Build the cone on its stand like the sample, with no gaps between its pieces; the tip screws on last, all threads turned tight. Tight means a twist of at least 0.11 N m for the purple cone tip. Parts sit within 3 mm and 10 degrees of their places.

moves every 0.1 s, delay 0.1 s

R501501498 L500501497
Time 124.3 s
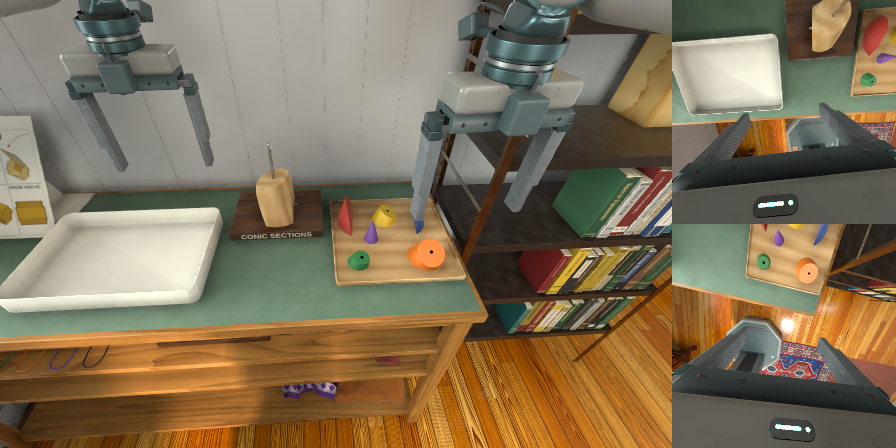C543 R546571332501600500599499513128e628517308 L430571363499600500599501514128e377515293

B503500495
B512501483
B525501467
B536501453
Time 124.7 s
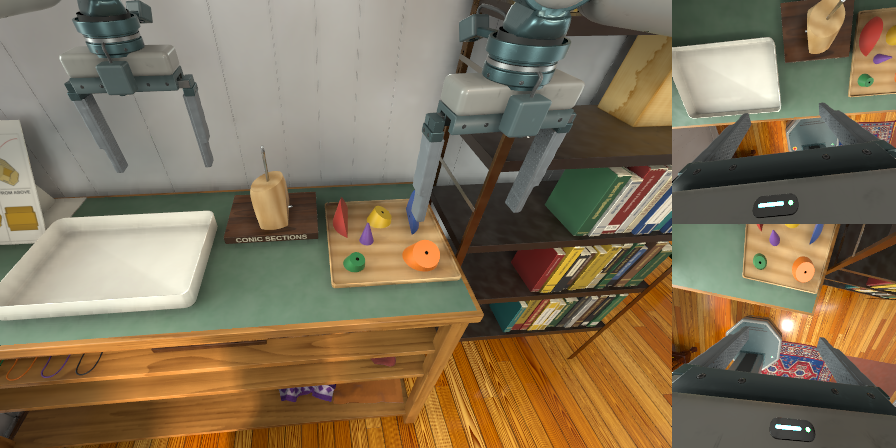C542 R547570333501600501599499513128e628517310 L430571364499600501599501514128e376515291

B543500445
B545500441
B543500443
B536501450
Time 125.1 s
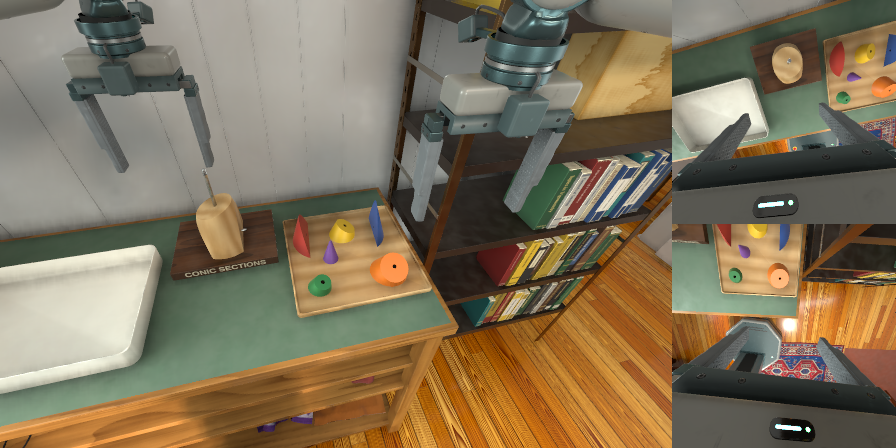C543 R547571332501600500599499513128e627517307 L430572363499600500599501514128e376515287

B526501463
B514500479
hold
hold
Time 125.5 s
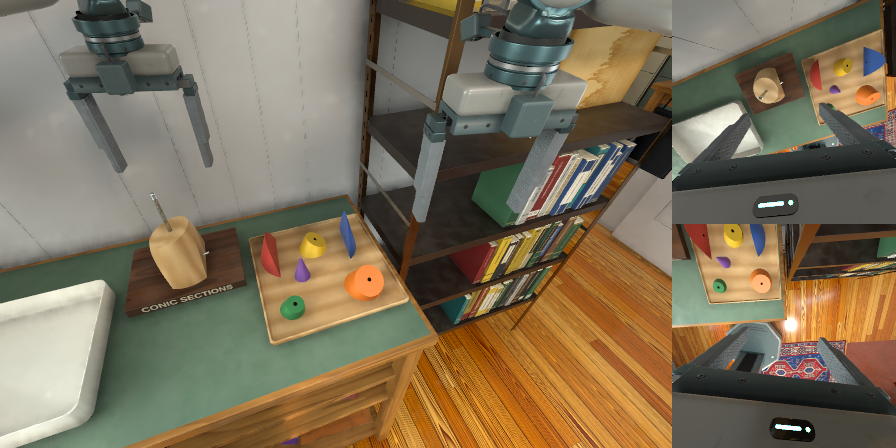C543 R547571331500600500599500513128e628517306 L430571362499600500599501514128e376515291

hold
hold
hold
hold
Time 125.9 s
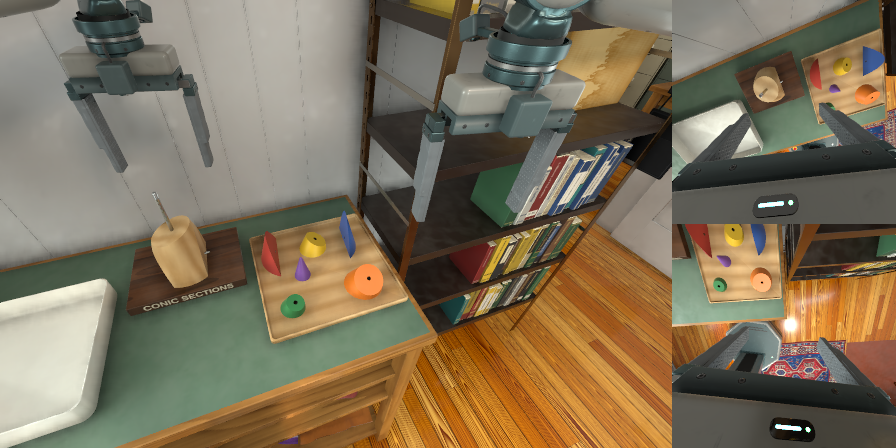C542 R547570332501600500599499513128e628517308 L430571363499600500599501514128e376515293

R499500498
hold
hold
hold
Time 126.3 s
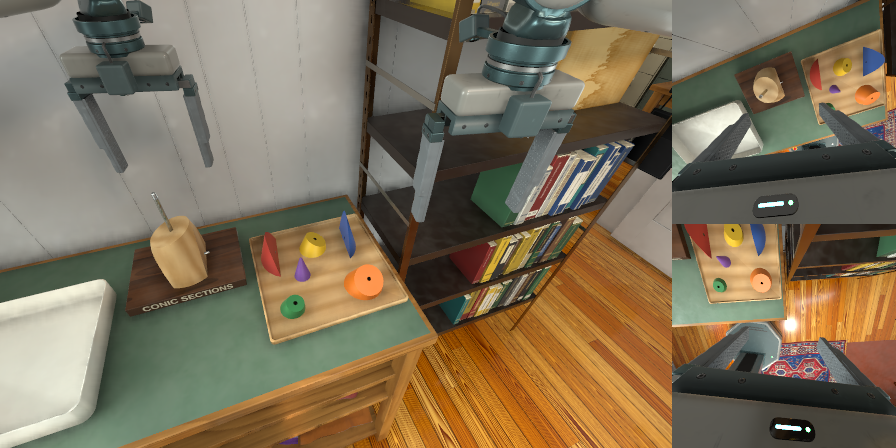C543 R546571332501600500599499513128e628517308 L430571363499600500599501514128e376515293

hold
R507502499 L504495499
R515501500 L510490501500500500491
R530501502 L527489506
R542500504 L545495512500499500487
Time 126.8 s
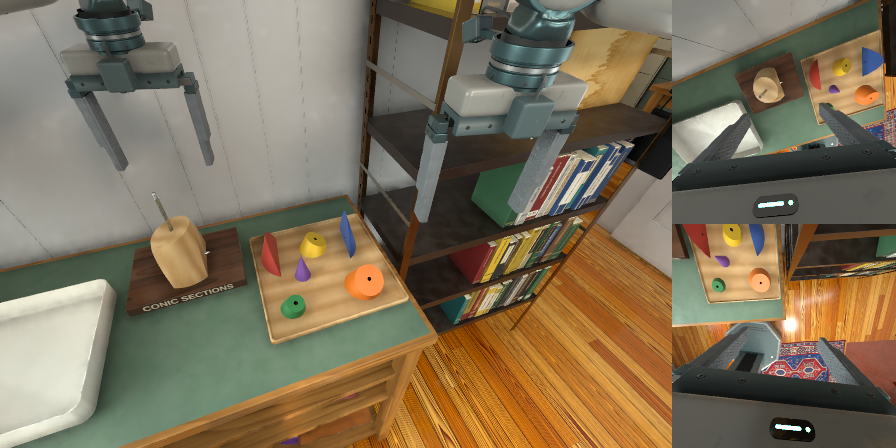C543 R549571332501600500599499513128e630518306 L431570363499600500599501514120e378514293

R551500505e524521484 L559504517e557505542
R552500506e523519483 L565513520500498500487e563509543
R543500504 L565519520500498500500
R530500502 L563523519501498500487
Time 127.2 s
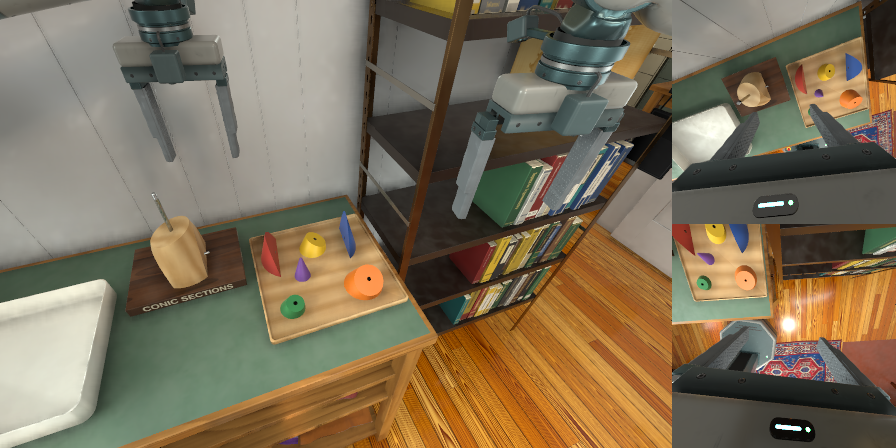C543 R563571335500600500599500513128e640524298 L447570369499600500599501515094e390513301

R515499500 L562526518501498499500
L561528518501498499488
L560531518501498499500e569527532
L559533518501498499487
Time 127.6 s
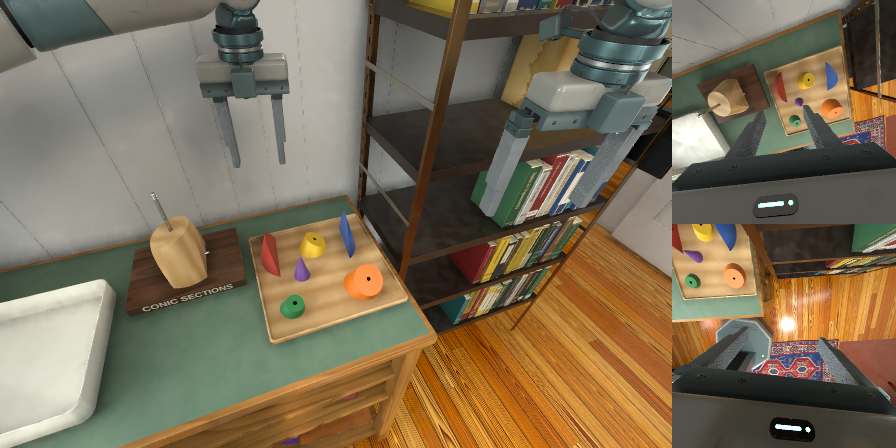C543 R571571336500600500599500513128e645527293 L469578376499600500598501517069e408516312

L558536517501498499500
L557538516501498499487
L554542515500497500500
L550545514501498500489
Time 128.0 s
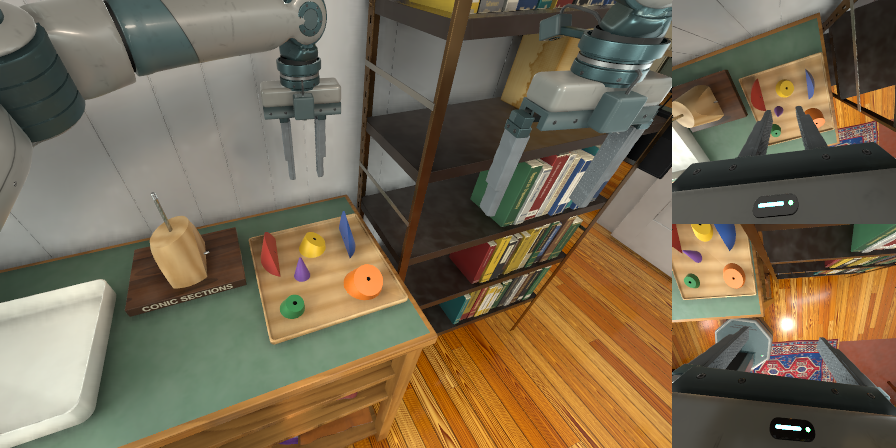C543 R571571335501600500599499513128e644527293 L489590382499600499598501520043e427523319

L544549512501498499500e570547513
L536551508
L524543504501499499500
L512532500
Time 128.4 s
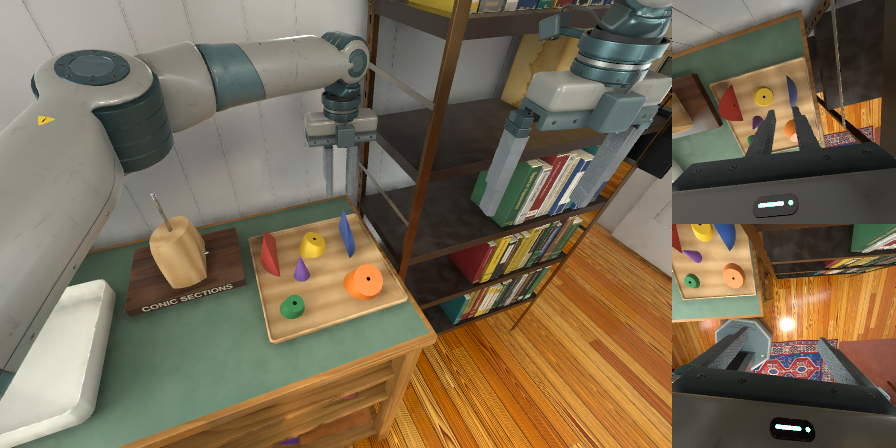C543 R571571335501600500599499513128e644527293 L505606387499600499597501522032e444533322

L504518499
L500509497
L500503496
hold
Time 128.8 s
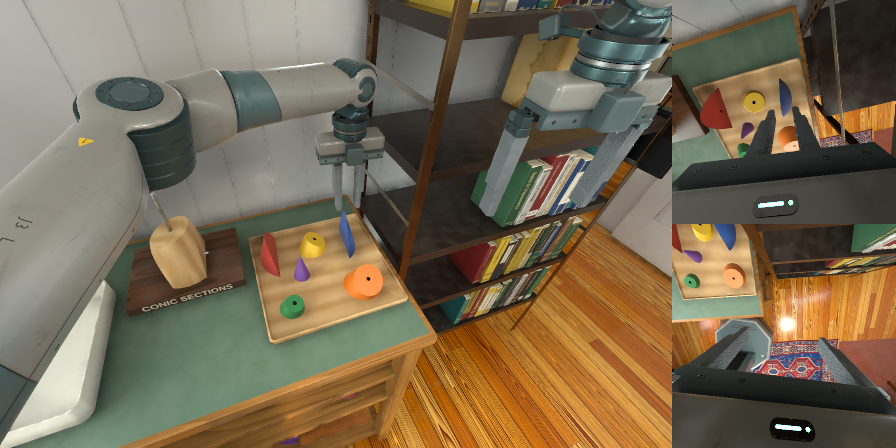C543 R571571335501600500599499513128e644527293 L508614389500600500597500523032e448539323

hold
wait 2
R497499497
hold
R497499497
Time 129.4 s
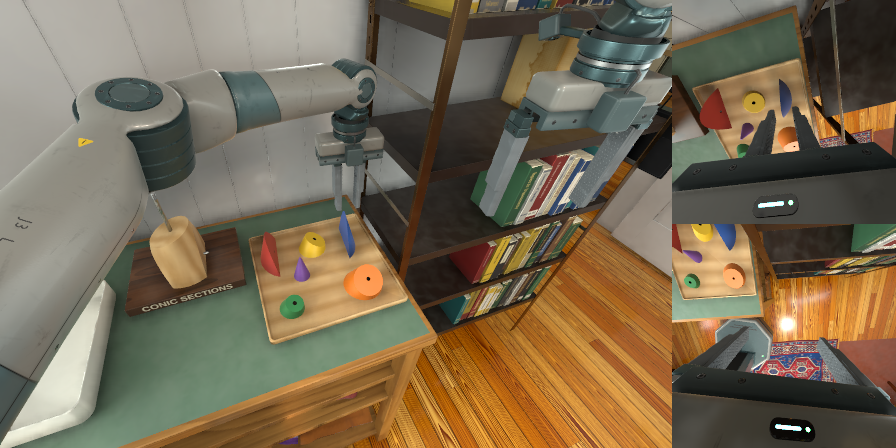C543 R571571335501600500599499513128e644527293 L508614389500600500597500524032e447539323

hold
hold
L501506495500501500496
L501512495500501501492
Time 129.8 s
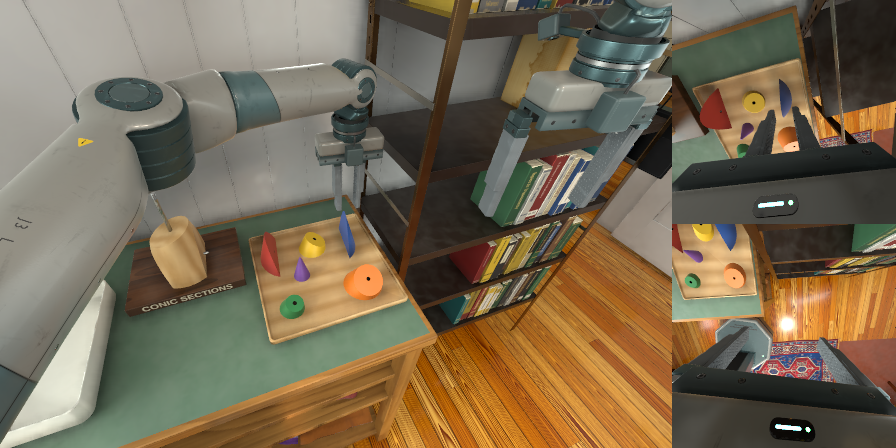C543 R571571335501600500599499513128e644527294 L508614389500600500597500524029e447539323

L501522495
L501529495
L500532495
L500529495
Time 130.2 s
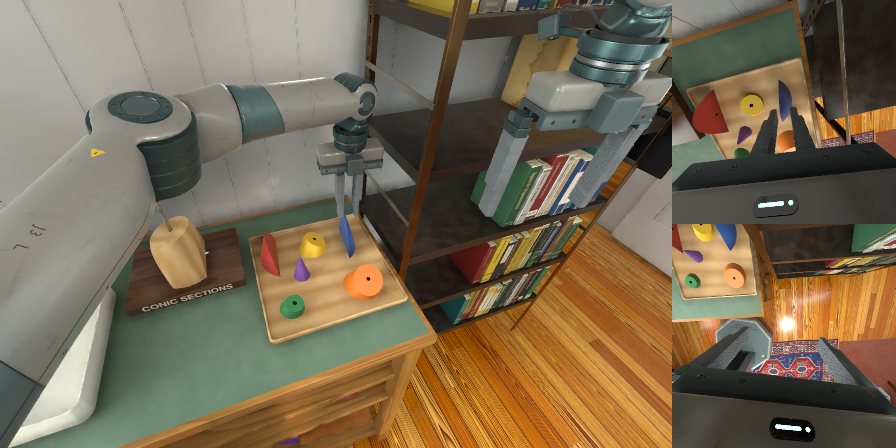C543 R571571335501600500599499513128e644527294 L508621389499600500597501523024e448542324

L500523494
L500516495e522522499
L501510494
hold
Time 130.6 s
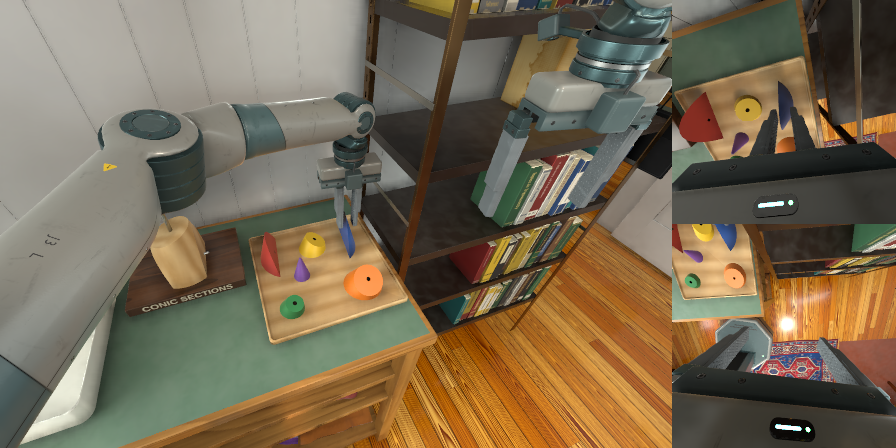C543 R571571335501600500599499513128e644527293 L508629389499600500597501524024e448548324

hold
L501501494500501500485
hold
hold
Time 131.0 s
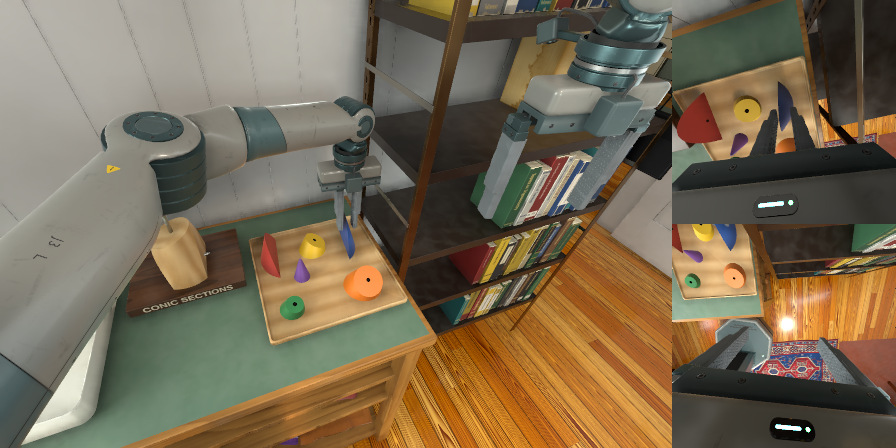C543 R571572335501600500599499513128e644527293 L508630389499600500597501524012e449548324

hold
hold
L501500493500502500497
hold
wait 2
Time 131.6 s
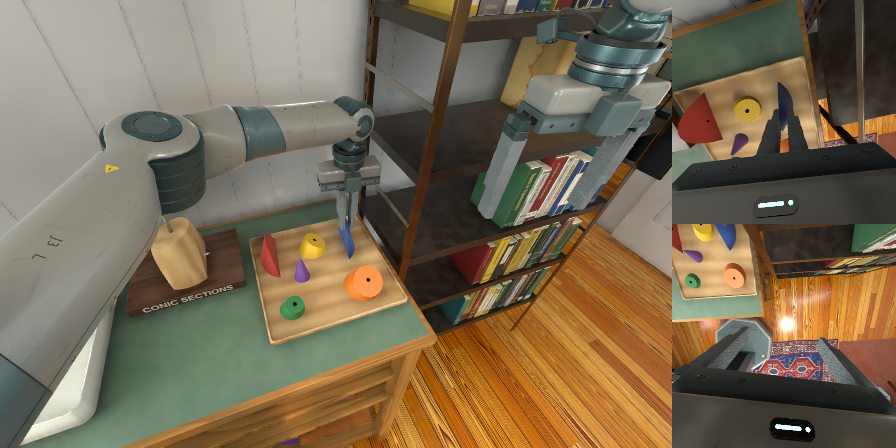C543 R571572335501600500599499513128e644527293 L508630389499600500597501523011e448548324

hold
hold
hold
L501501492
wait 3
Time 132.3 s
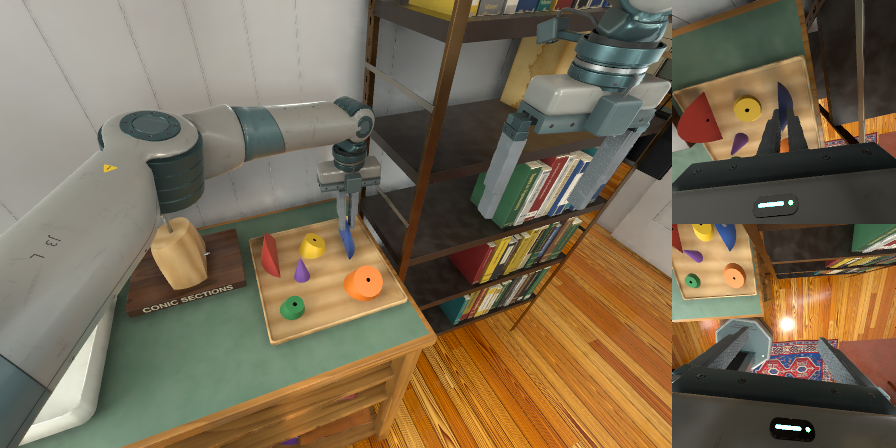C543 R571572335501600500599499513128e644527293 L508630388499600500597501523011e448548324

hold
L499495494
L495487494500500500500
L485476493
R498499497 L474469490500499500500
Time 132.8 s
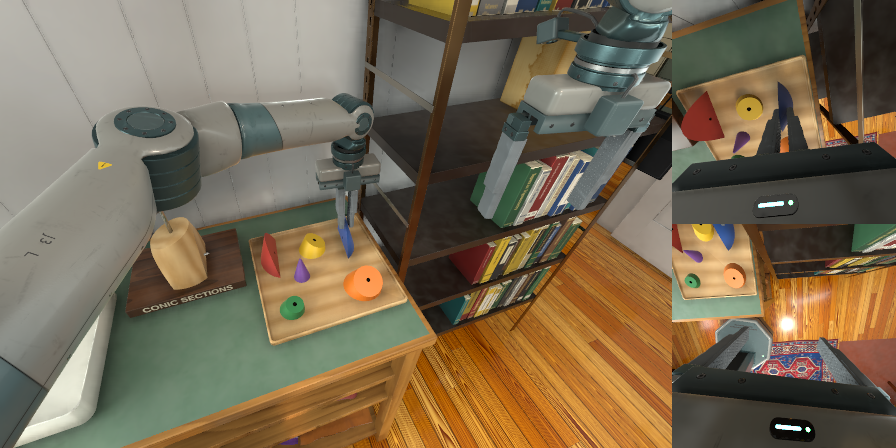C543 R571572335501600500599499513128e644527293 L507627388499600500597501524011e447547324

L461464488500499500500
L453464486500499500500e467485496
L448466486500498499500
L445468487
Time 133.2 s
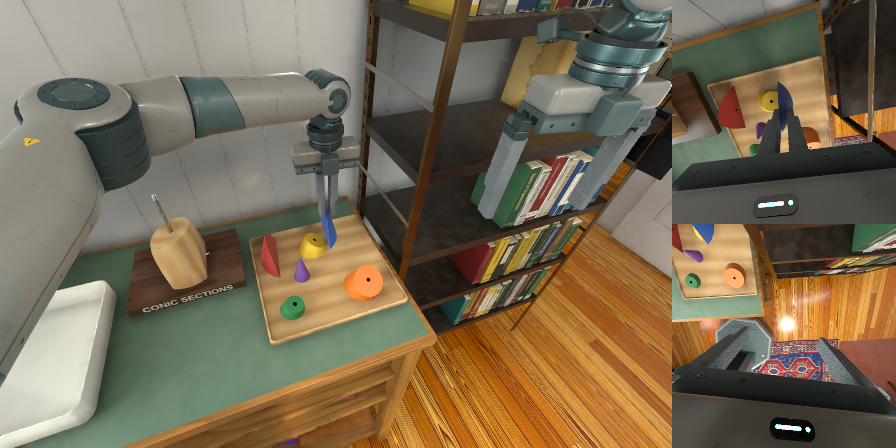C543 R571571335501600500599499513128e644527293 L494615385500600501597500525011e434538323

L441471488499497500500
L440475487
L438481487500497500500e462499490
L437484486500497500500e462500488
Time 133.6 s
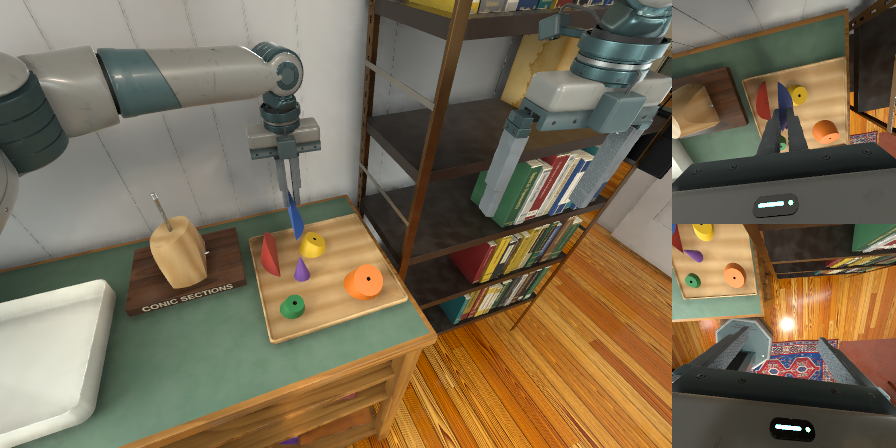C543 R571571335501600500599499513128e644527293 L475605382500600500596500528011e415531318

L436491486e462504487
L436497485500498500500e463510487
L438509485500498500500e465517488
L441519486500497500500e468522489
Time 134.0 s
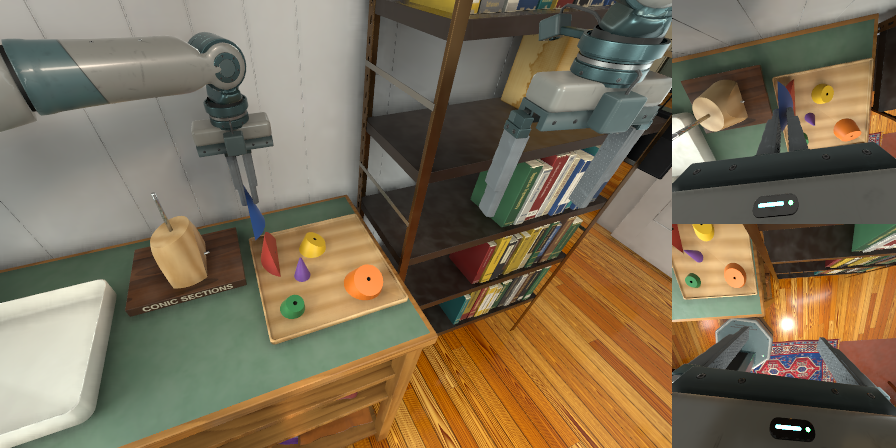C543 R571571335501600500599499513128e645527293 L454602378501600501595499530011e397527311

L450530487
L460537489500498500500
L473535492500498501500
L484527494
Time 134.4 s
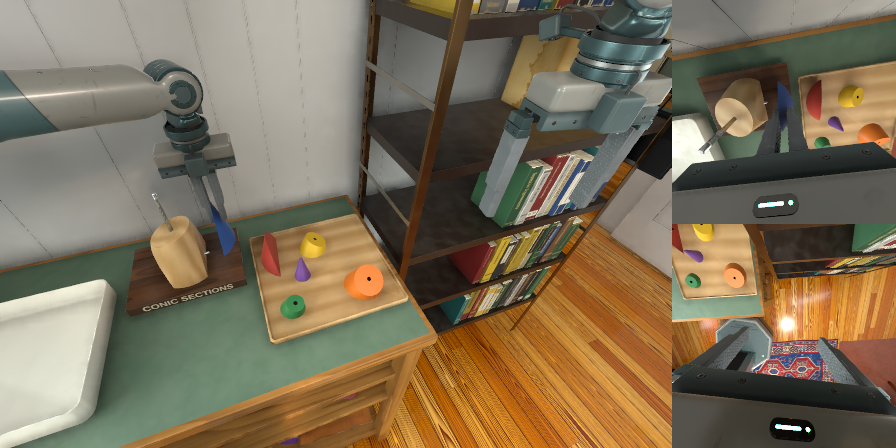C543 R571571335501600500599499513128e645527293 L437612374501600501594499533011e383532304

L493515497
L498507497
hold
L500501498
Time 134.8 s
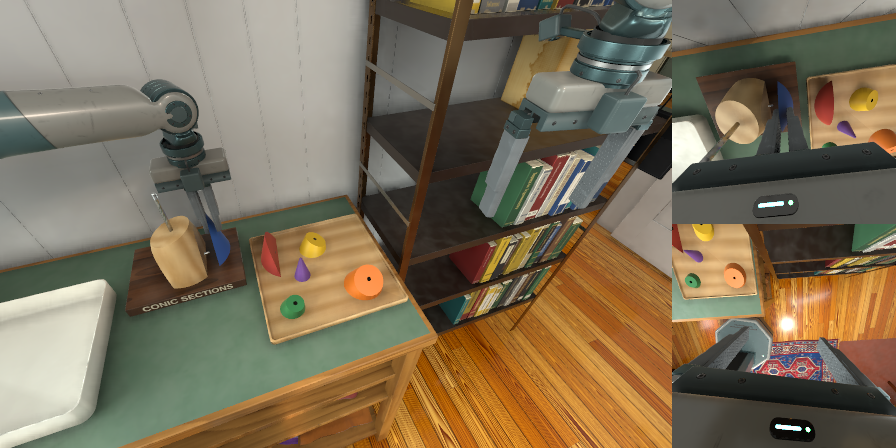C543 R571571335501600500599499513128e645527293 L434618373500600501594500534011e380536303

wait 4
L499500499
hold
hold
L500500499
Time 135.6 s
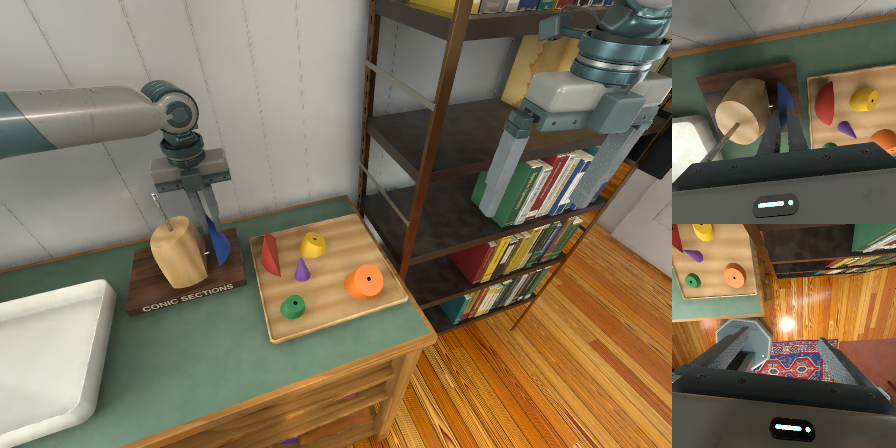C543 R571571335501600500599499513128e645527293 L434618374500600501594500534011e380536303

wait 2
L500503499499500499500
L499507499
L499512500
L499515500499499499500
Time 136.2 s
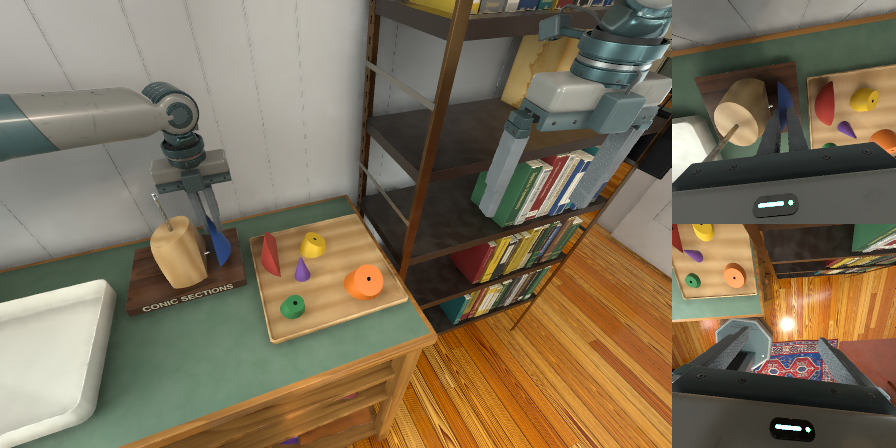C543 R571571335501600500599499513128e645527293 L434619374501600500594499534011e380537304

L499514499
L500511498499500499513
L500506498
hold
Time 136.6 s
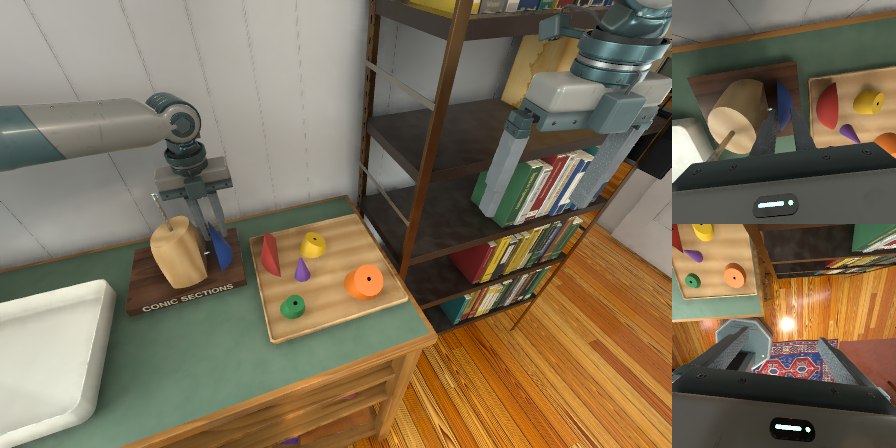C543 R571571335501600500599499513128e645527293 L434623374502600499594499534024e380540304

hold
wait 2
L500493499
L500484498e515499510
L500471498
